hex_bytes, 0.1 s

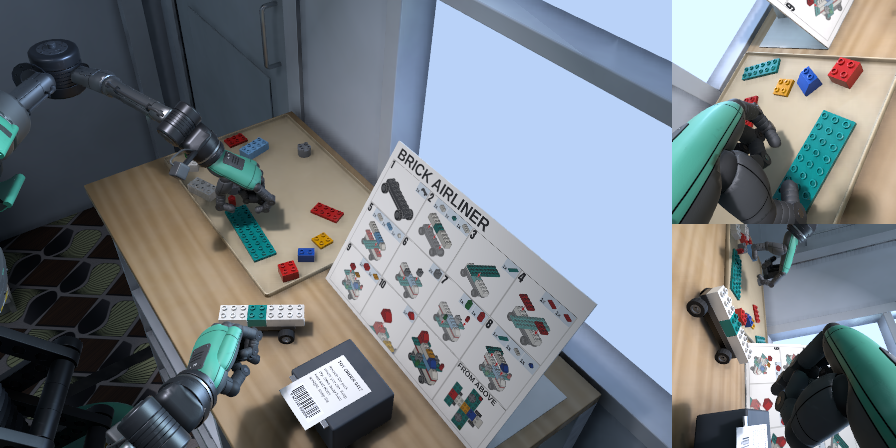R -118 754 509, 59 71 38, -19 -34 92, 0, tips 21 44 80, 17 48 125, 6 44 75, -10 40 66, -22 39 60. L -177 828 899, -2 100 -1, -100 -2 4, 23, tips 16 -21 106, 17 -73 107, 6 -44 73, -10 -40 65, -22 -39 59. Base. Camera 1717, 0 69 72, 100 0 0

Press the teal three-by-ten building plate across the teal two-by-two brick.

800800800800800800FFF8008008008008008008008008008008008008008008007FC7FC82D80E7FE67FC3B7FE7FF80D7FE7E3802800800800800800800800800800800800800
